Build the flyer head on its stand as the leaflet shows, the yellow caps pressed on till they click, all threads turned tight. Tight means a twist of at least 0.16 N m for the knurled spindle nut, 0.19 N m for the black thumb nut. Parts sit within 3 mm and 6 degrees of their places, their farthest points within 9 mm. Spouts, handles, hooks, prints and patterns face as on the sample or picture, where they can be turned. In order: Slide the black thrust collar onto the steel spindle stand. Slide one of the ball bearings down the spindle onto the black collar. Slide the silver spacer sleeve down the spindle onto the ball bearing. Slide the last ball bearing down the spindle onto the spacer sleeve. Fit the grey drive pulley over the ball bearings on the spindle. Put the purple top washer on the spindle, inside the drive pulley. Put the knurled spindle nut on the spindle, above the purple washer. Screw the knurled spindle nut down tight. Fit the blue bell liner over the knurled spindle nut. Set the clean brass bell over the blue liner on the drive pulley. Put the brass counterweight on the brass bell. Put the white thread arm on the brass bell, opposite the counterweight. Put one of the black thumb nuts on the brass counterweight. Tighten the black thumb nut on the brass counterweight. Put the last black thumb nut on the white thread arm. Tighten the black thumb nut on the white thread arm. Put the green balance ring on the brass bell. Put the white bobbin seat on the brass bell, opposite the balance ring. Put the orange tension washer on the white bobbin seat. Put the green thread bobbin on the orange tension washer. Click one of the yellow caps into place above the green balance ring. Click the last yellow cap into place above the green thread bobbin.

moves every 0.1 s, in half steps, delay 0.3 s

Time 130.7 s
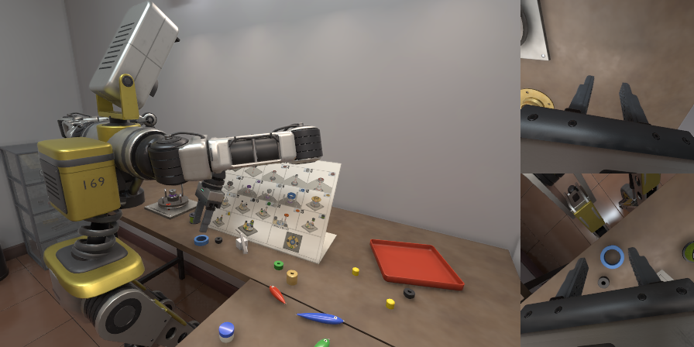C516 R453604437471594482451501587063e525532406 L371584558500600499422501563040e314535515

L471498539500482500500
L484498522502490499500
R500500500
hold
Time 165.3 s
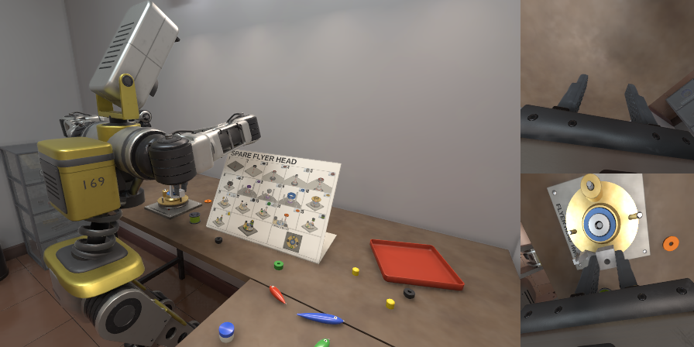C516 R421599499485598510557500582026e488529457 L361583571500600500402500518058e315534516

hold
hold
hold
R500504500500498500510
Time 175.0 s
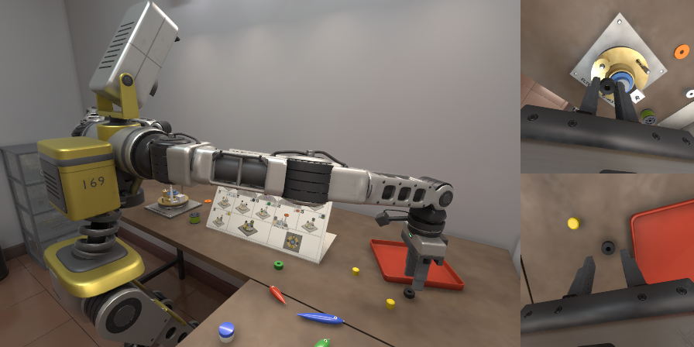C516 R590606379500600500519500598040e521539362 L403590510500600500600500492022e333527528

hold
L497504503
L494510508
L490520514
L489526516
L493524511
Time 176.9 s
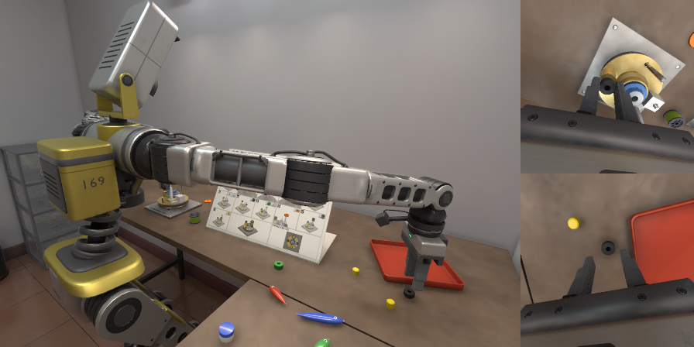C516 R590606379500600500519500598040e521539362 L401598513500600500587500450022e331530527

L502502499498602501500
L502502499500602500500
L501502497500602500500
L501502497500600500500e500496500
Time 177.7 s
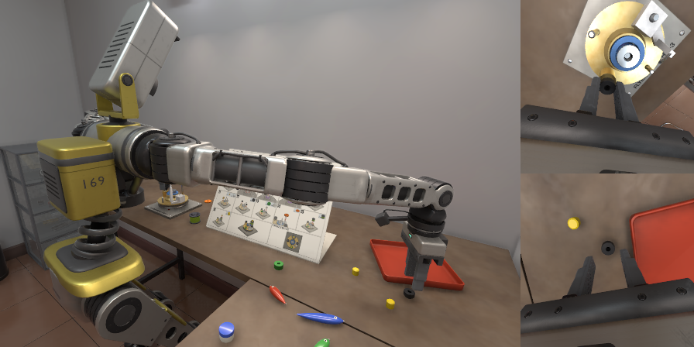C516 R590606379500600500519500598040e521539362 L400598513500600501454500411022e331530527

L501502497498600501500
L501502497498602501500
L501502497498602501500
L501502497500600500500
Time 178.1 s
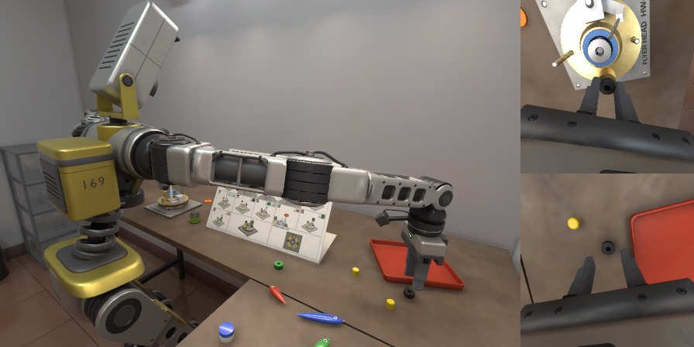C516 R590606379500600500519500598040e521538362 L401598513500600501406500467022e331529527

L501502497500600500500e500496500
L499502498498602501500
L499502498498602501500
L499502498500600500500
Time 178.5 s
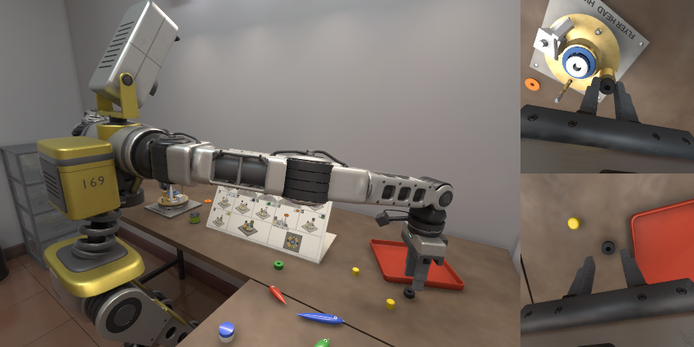C516 R590606379500600500519500598040e521539362 L401598513500600501409500542022e331530527

L499502498500598500500e500494500
L499502498501584502500
L499502498501564502500
L499502498500536500500
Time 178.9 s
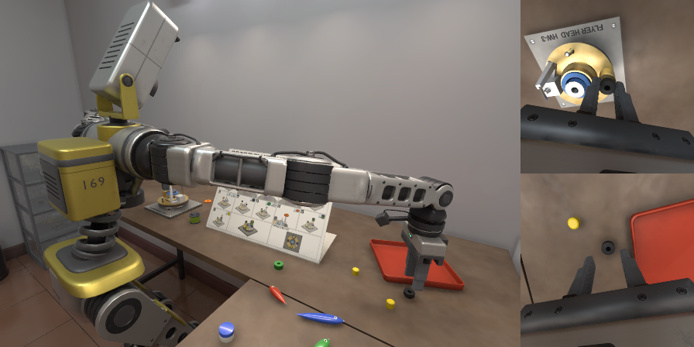C516 R590606379500600500519500598040e521539362 L401598513501600500463500593022e331529527

L499502498500512500500
hold
hold
L500500500500500500500
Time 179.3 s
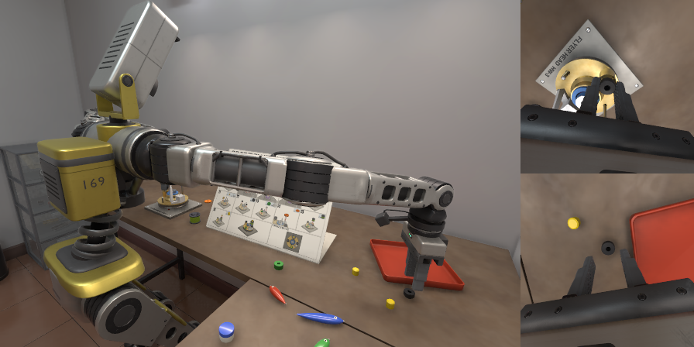C516 R590606379500600500519500598040e521539362 L401598513500600500502500600022e331529527

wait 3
L500500500500498500510
L500500500500498500506
L497502499
hold
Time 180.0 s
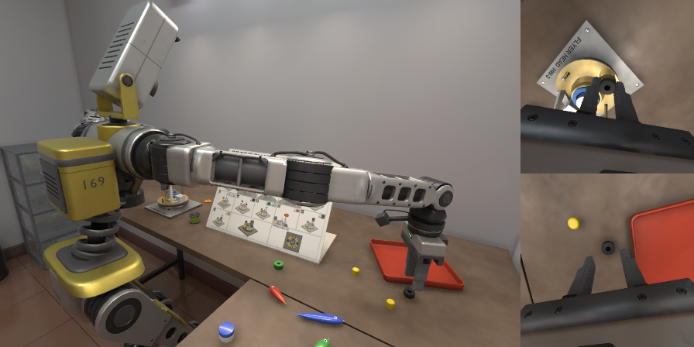C516 R590606379500600500519500598040e521539362 L401598513500600500503500600022e331529527

L500500500500490500500
L501500502500466500500
L500500500500438500500
L500500500500414500500
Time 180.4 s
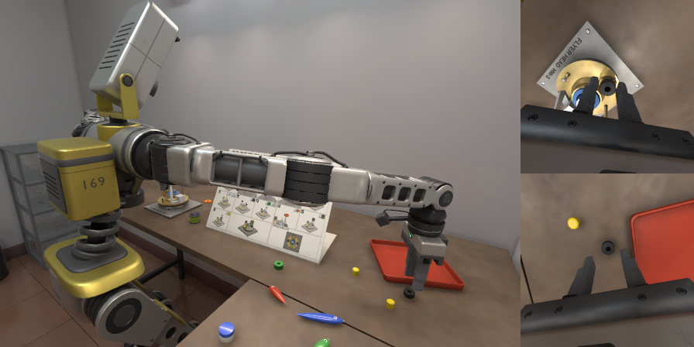C516 R590606379500600500519500598040e521539362 L400598513500600500501500600028e331530527

L500500500500398500500e504496501
L500500500500392500500
L500500500500392500500
L500500500500392500500
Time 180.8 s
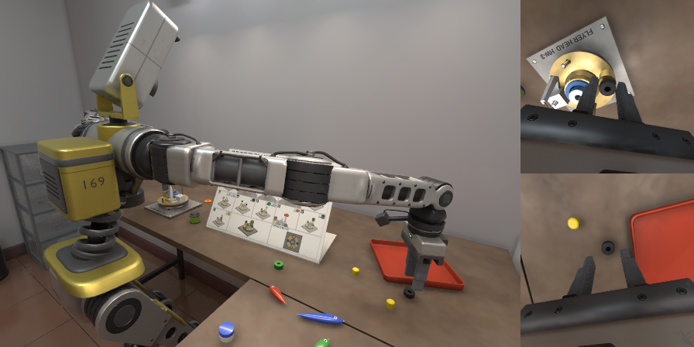C516 R590606379500600500519500598040e521539362 L400598513500600500451500587028e331530527

L500500500500392500500e500498500
L500500500500394500500
L502500499500394500500
L500500500499392498500
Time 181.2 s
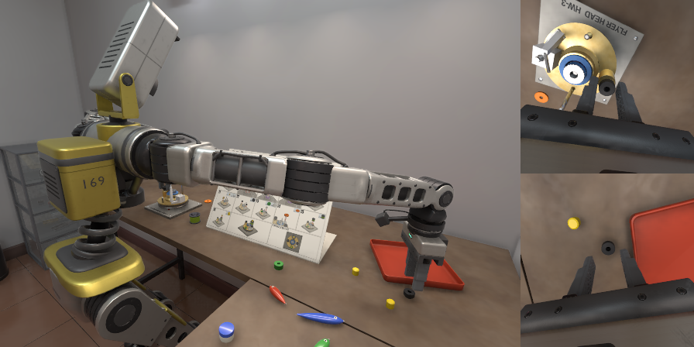C516 R590606379500600500519500598040e521539362 L400598513500600500403500523028e331530527

L500500500499392498500e495498497
L500500500500392500500
L500500500500392500500
L500500500500392500500
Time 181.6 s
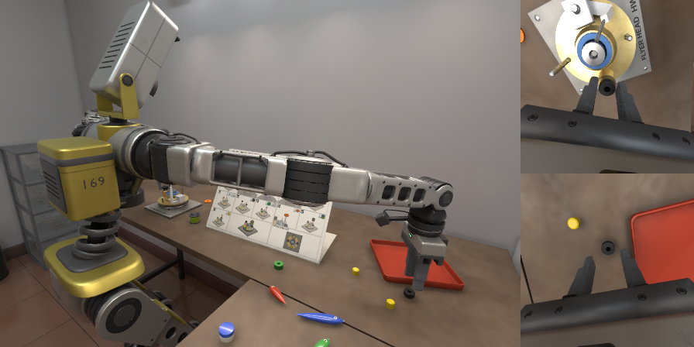C516 R590606379500600500519500598040e521539362 L400598513500600500416500446028e331530527

L500500500500392500500e500496500
L500500500500394500500
L500500500500394500500
L500500500500392500500
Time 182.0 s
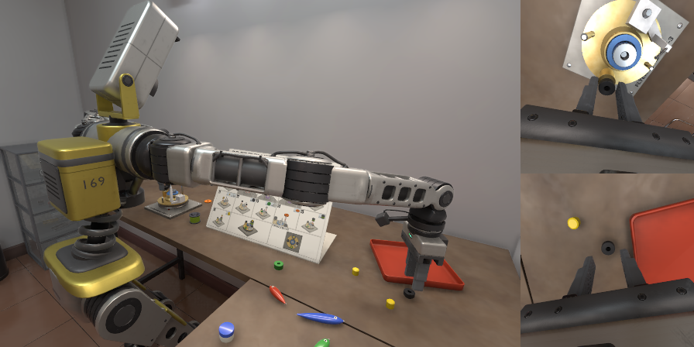C516 R590606379500600500519500598040e521539362 L401598513500600500482500402028e331530527

L500500500500392500500e504496501
L500500500500392500500
L500500500500392500500
L500500500500392500500
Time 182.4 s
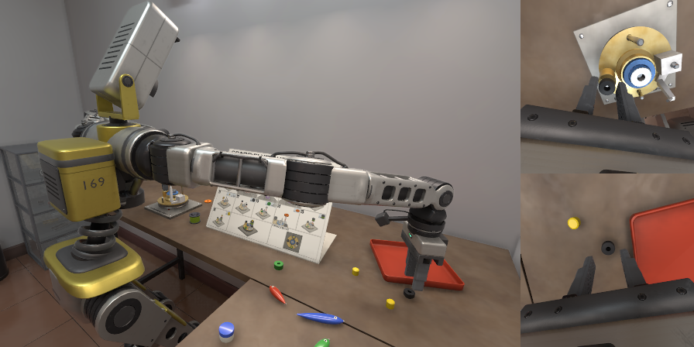C516 R590606379500600500519500598040e521539362 L401598513500600500559500420028e331530527

L500500500500392500500e500498500
L500500500500392500500
L500500500500392500500
L500500500500392500500
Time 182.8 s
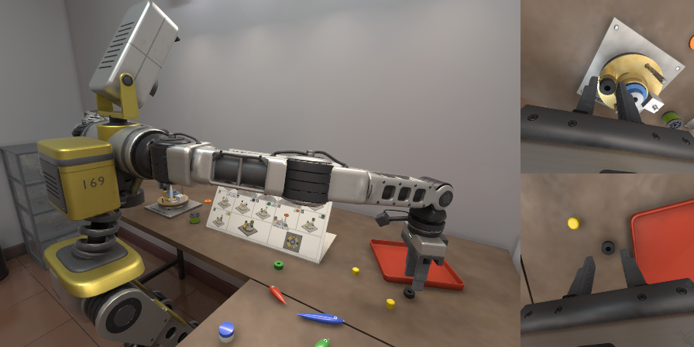C516 R590606379500600500519500598040e521539362 L401598513500600500599500488028e331530527

L500500500500400500500e500496500
L500500500500416500500
L500500500500440500500
L500500500500470500500
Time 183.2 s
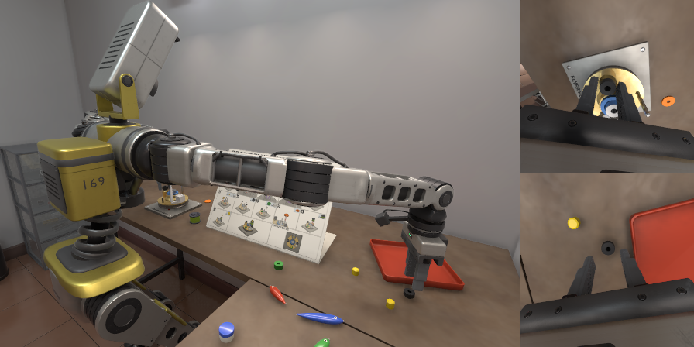C516 R590606379500600500519500598040e521539362 L401598513500600500577500564028e331530527

hold
hold
L500500500500502500472
hold
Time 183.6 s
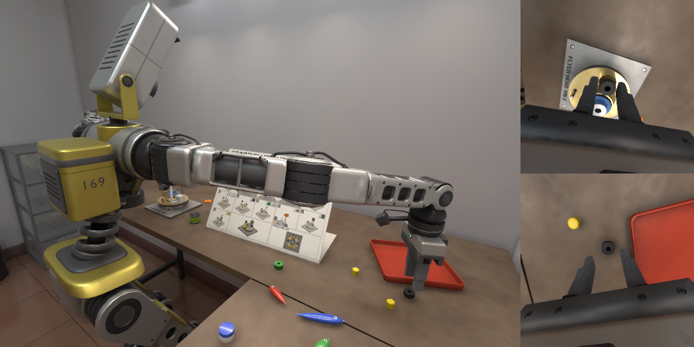C516 R590606379500600500519500598040e521539362 L401598513500600500549500587028e331530527

hold
hold
hold
hold
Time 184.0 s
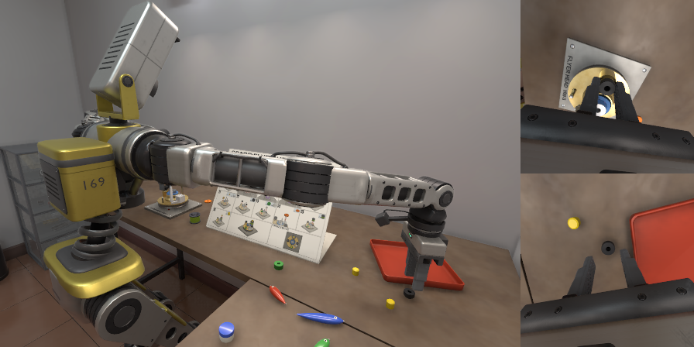C516 R590606379500600500519500598040e521539362 L401598513500600500549500587022e331530527

L500500500500526500500
L500500500500556500500
L500500500500582500500
L500500500500600500500e500494500
L500500500500606500500
L500500500500608500500
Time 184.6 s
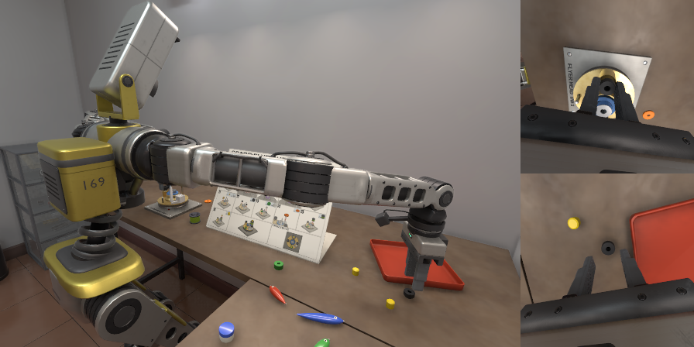C516 R590606379500600500519500598040e521539362 L401598513500600500578500563022e331531527

L500500500500608500500
L500500500500608500500e502496499
R500500500 L500500500500608500500
L500500500500608500500
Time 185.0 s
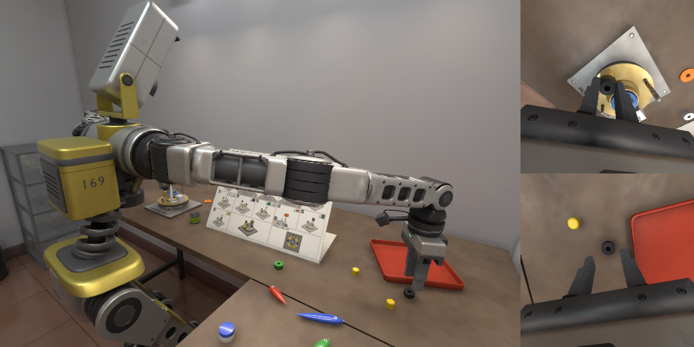C516 R590606379500600500519500598040e521539362 L401598513500600500599500487022e331531527

L500500500500608500500
L500500500500608500500e500496500
L500500500500606500500
L500500500500608500500
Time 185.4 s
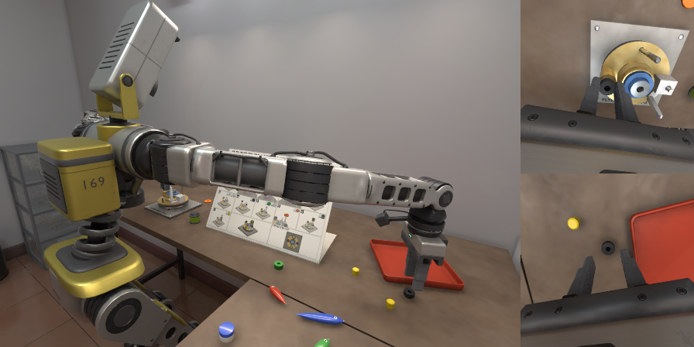C516 R590606379500600500519500598040e521539362 L401598513500600500558500419022e331531527

L500500500500608500500
L500500500500608500500e500496500
L500500500500608500500
L500500500500608500500
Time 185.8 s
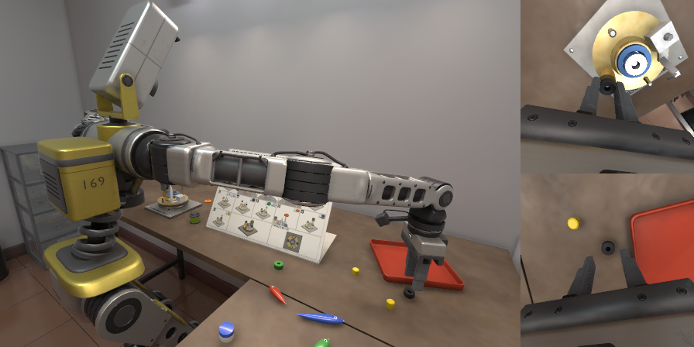C516 R590606379500600500519500598040e521539362 L401598513500600500481500402022e331531527

L500500500500608500500
L500500500500608500500e504496501
L500500500500608500500
L500500500500608500500
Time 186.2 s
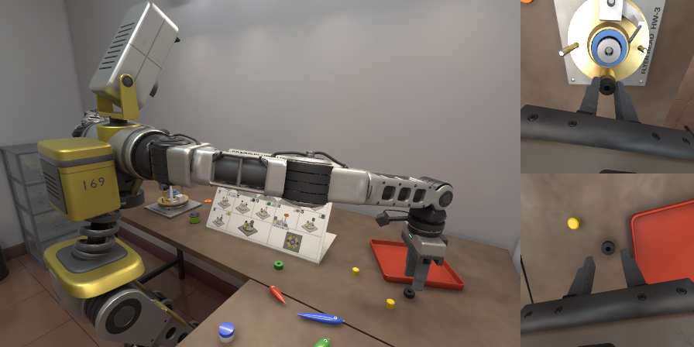C516 R590606379500600500519500598040e521539362 L401598513500600500415500447022e331530527

L500500500500608500500e498498501
L500500500500608500500
L500500500500608500500
L500500500500606500500e500498500
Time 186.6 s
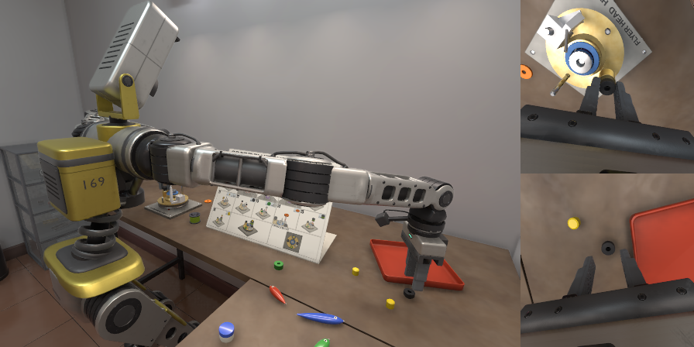C516 R590606379500600500519500598040e521539362 L401598513500600500403500525022e331530527

L500500500500606500500
L500500500500606500500
L500500500500590500500
L500500500500568500500e500496500
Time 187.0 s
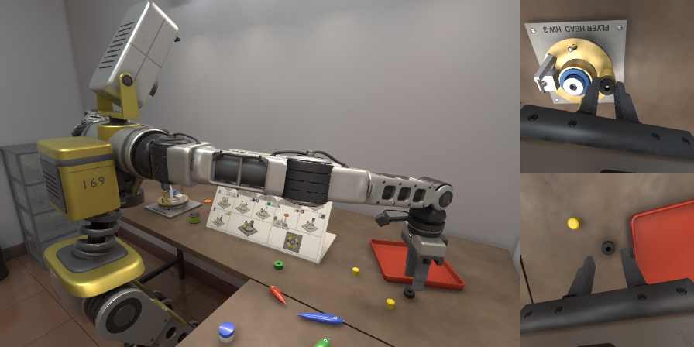C516 R590606379500600500519500598040e521539362 L401598513500600500452500588022e331530527

L500500500500540500500
hold
hold
hold
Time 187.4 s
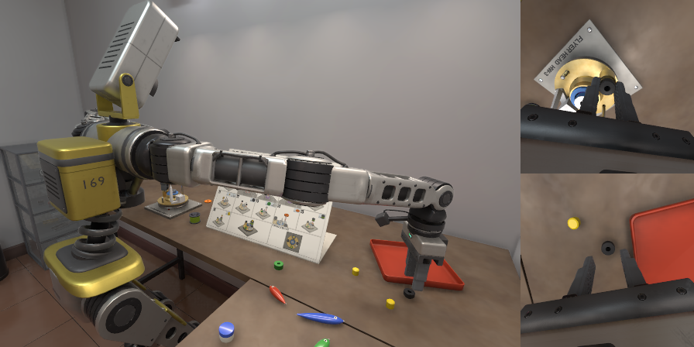C516 R590606379500600500519500598040e521539362 L401598513500600500502500600022e331529527

L500500500500500500510
L500500500500500500506
hold
hold
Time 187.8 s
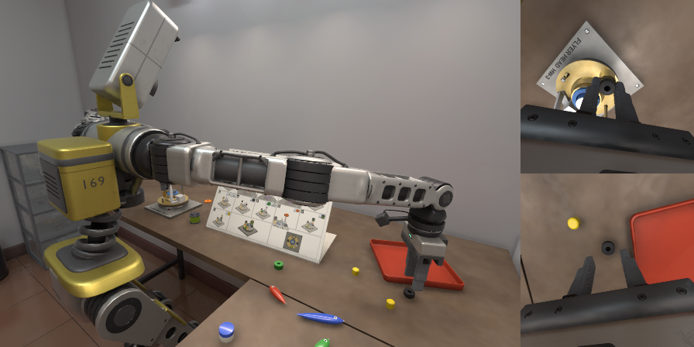C516 R590606379500600500519500598040e521539362 L401598513500600500503500600033e331530527

L500500500500484500500
L500500500500458500500
L500500500500432500500
L500500500500410500500e500498500
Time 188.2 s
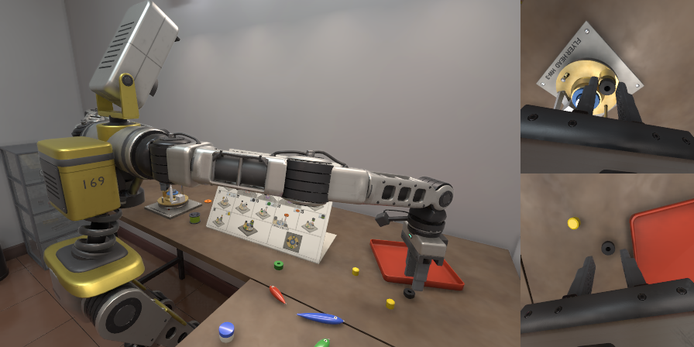C516 R590606379500600500519500598040e521539362 L401598513500600500498500600028e331530527

L500500500500396500500
L500500500500392500500
L500500500500392500500e502498499
L500500500500392500500
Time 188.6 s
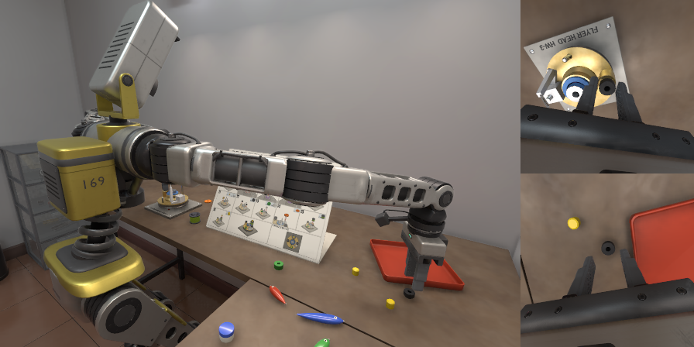C516 R590606379500600500519500598040e521539362 L401598513500600500439500579028e331530527

L500500500500394500500
L500500500500394500500
L500500500502392499500e500498500
L500500500502392499500
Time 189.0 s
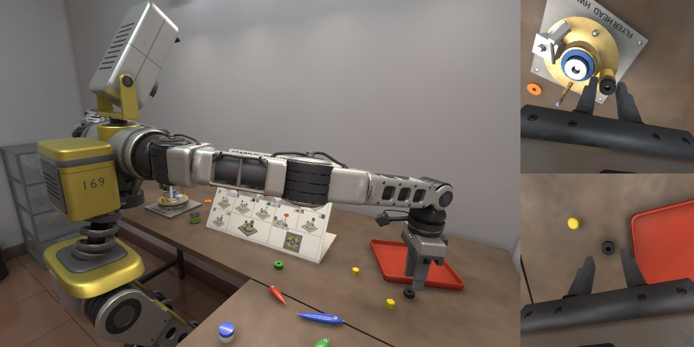C516 R590606379500600500519500598040e521539362 L401598513499600500401499510028e331530527

L500500500499392498500
L500500500499392498500e499498498
L500500500500392500500
L502500499500392500500
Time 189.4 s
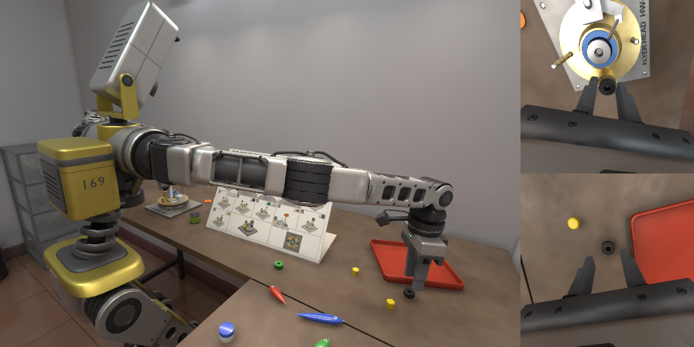C516 R590606379500600500519500598040e521539362 L401598513500600500425500434028e331530527

L500502500500392500500
L500500500500392500500
L500500500500392500500e500496500
L500500500500392500500
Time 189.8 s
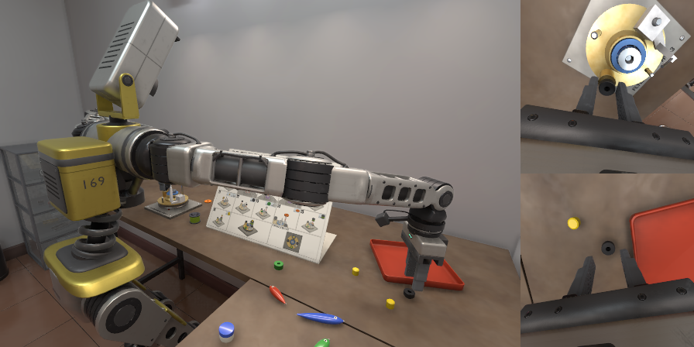C516 R590606379500600500519500598040e521539362 L401599513500600500496500400028e331530527

L500500500500394500500
L500500500500394500500
L500500500500392500500e500496500
L500500500500392500500
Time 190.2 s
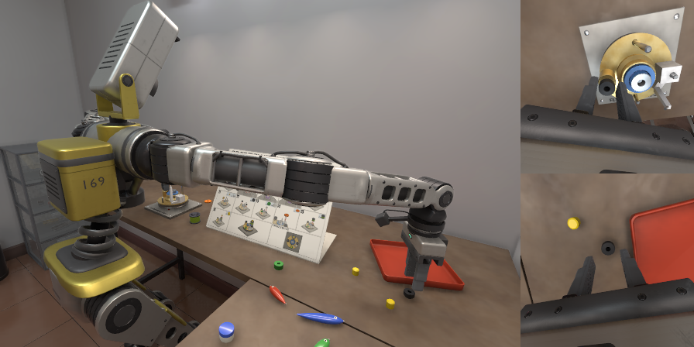C516 R590606379500600500519500598040e521539362 L401599513500600500570500429028e331531527

L500500500500392500500
L500500500500392500500
L500500500500392500500e500496500
L500500500500392500500
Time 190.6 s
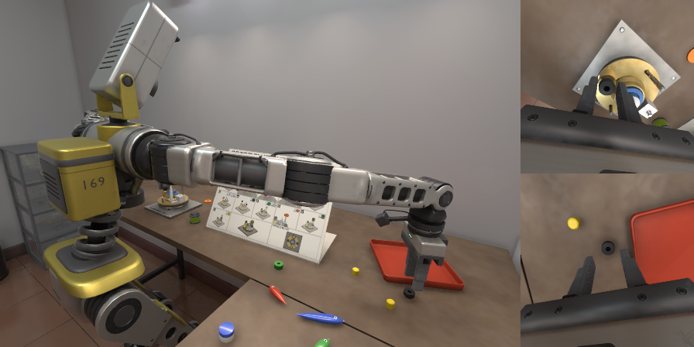C516 R590606379500600500519500598040e521539362 L401599513500600500600500502028e331531527

L500500500500402500500
L500500500500420500500
L500500500500446500500
L500500500500476500500
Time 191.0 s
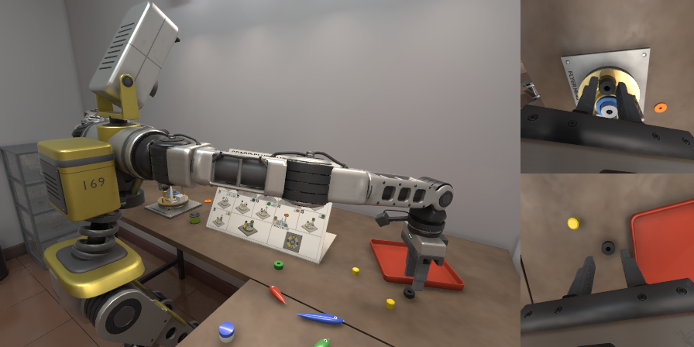C516 R590606379500600500519500598040e521539362 L401599513500600500569500573028e331531527

hold
hold
L500500500500500500471
hold
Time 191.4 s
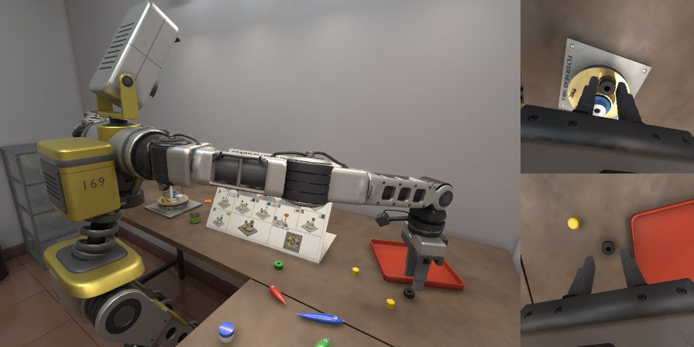C516 R590606379500600500519500598040e521539362 L401599513500600500549500587028e331531527

hold
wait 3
L500500500500528500500
L500500500500558500500e500494500
L500500500500582500500
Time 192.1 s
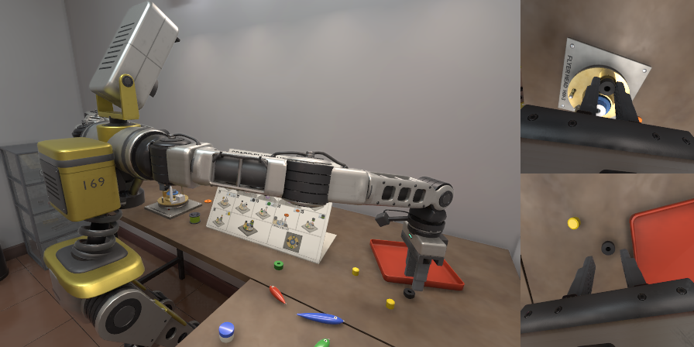C516 R590606379500600500519500598040e521539362 L401599513500600500549500587023e331531527

L500500500500598500500
L500500500500606500500
L500500500500608500500e502496499
L500500500500608500500
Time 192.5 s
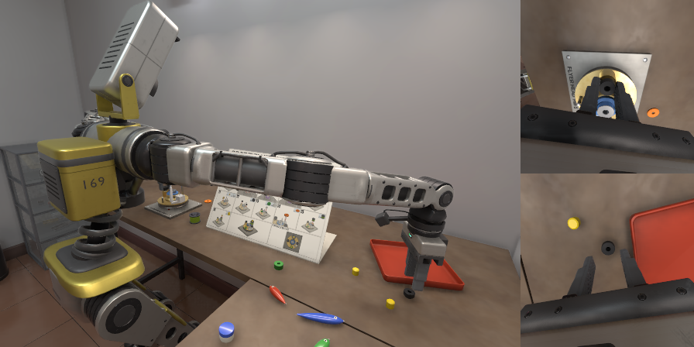C516 R590606379500600500519500598040e521539362 L401599513500600500584500555023e331531527

L500500500500608500500
L500500500500608500500
L500500500500608500500e500496500
L500500500500608500500
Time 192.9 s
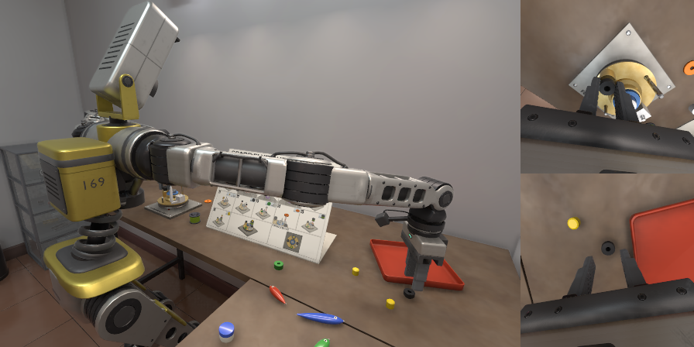C516 R590606379500600500519500598040e521539362 L401599513500600500597500477023e331531527

L500500500500608500500
L500500500500608500500
L500500500500608500500e504494501
L500500500500608500500
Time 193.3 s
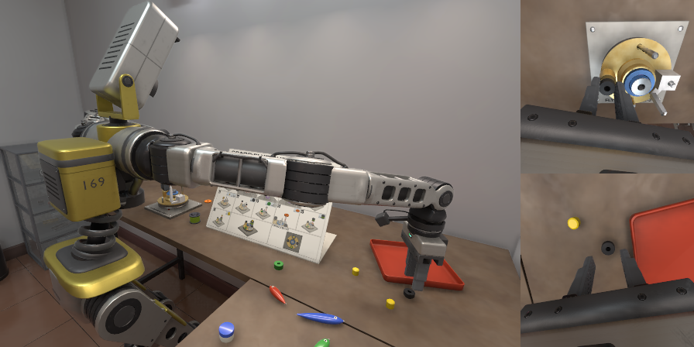C516 R590606379500600500519500598040e521539362 L401599513500600500550500413023e331531527

L500500500500608500500
L500500500500608500500
L500500500500608500500e500496500
L500500500500608500500
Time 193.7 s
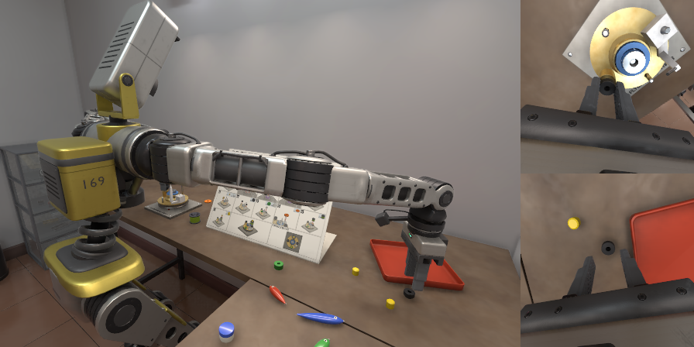C516 R590606379500600500519500598040e521539362 L401599513500600500471500404023e331530527

L500500500500608500500
L500500500500608500500
L500500500500608500500e500496500
L500500500500606500500
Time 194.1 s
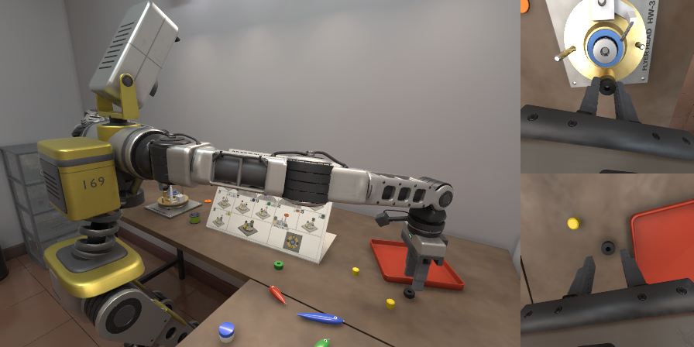C516 R590606379500600500519500598040e521539362 L401599513500600500410500456023e331530527

L500500500500608500500
L500500500500608500500
L500500500500608500500e500496500
L500500500500608500500
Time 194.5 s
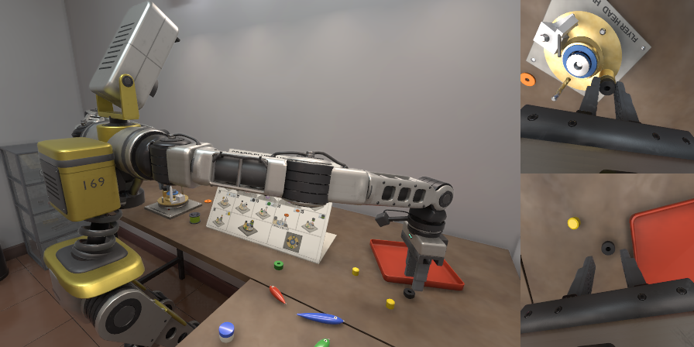C516 R590606379500600500519500598040e521539362 L401599513500600500406500535023e331530527

L500500500500604500500
L500500500500590500500
L500500500500570500500e500494500
L500500500500538500500
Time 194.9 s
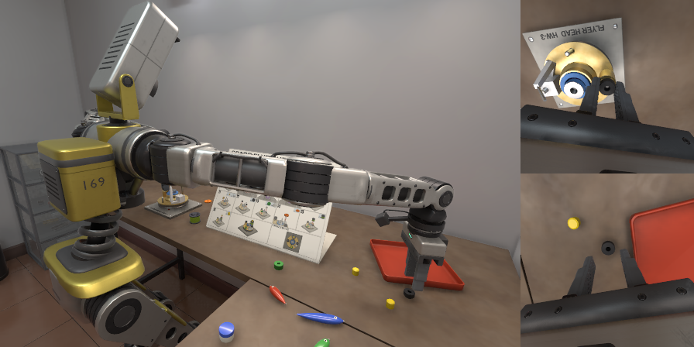C516 R590606379500600500519500598040e521539362 L401599513500600500461500592023e331530527

L500500500500512500500
hold
hold
L500500500500500500510
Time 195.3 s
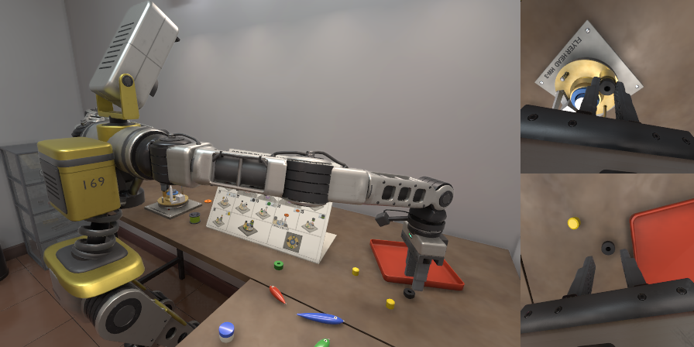C516 R590606379500600500519500598040e521539362 L401599513500600500502500600023e331529527

L500500500500500500506
hold
hold
L500500500500486500500
